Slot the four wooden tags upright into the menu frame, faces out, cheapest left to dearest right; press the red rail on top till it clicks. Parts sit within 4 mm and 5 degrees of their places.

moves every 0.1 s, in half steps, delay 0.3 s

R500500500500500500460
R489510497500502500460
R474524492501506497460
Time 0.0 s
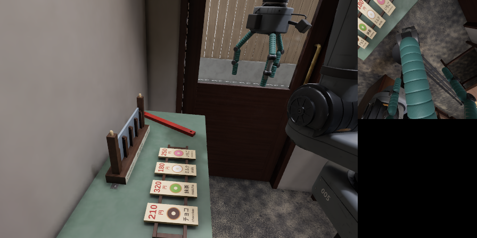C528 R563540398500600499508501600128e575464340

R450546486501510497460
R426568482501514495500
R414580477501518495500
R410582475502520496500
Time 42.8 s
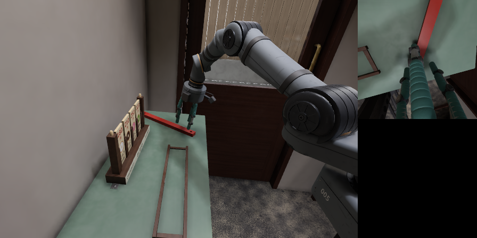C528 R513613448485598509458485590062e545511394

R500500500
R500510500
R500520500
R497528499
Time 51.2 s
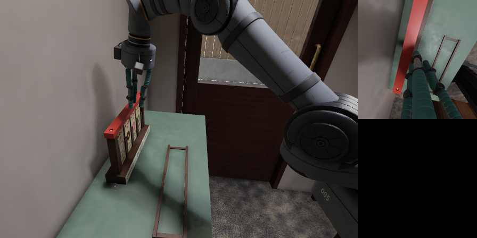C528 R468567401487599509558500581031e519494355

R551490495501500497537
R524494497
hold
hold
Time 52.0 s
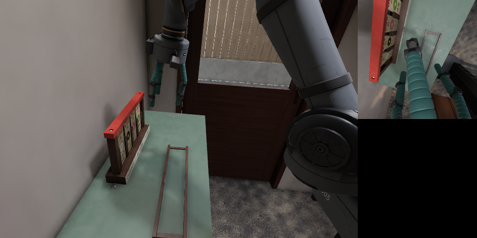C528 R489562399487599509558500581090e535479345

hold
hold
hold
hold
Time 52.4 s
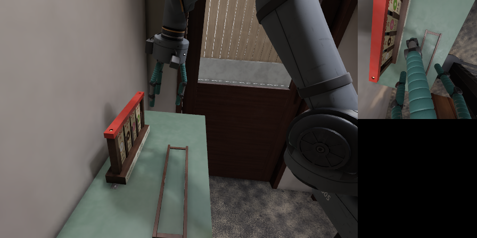C528 R489562399487599509558500581090e535479346

hold
hold
hold
hold
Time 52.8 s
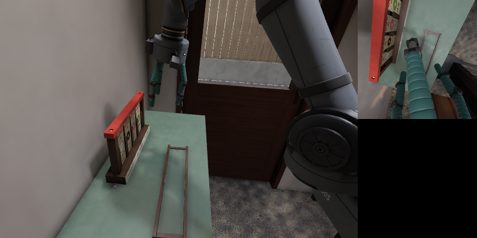C528 R489562399487599509558500581090e535479346

done
